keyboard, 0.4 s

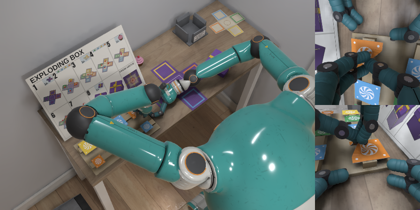R -58 1225 740, -85 34 -40, -45 -7 89, 50, tips 0 -34 131, 12 33 132, -12 33 132. L -84 1186 709, -25 92 30, 57 39 -72, 0, tips 0 4 145, 12 -4 146, -12 -4 146. Base. Camera 2021, 0 85 52, 100 0 0

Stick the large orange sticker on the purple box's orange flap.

R> z3 L> r1 z5 thumb 0 14 3 index 0 -12 2 middle 0 -12 2
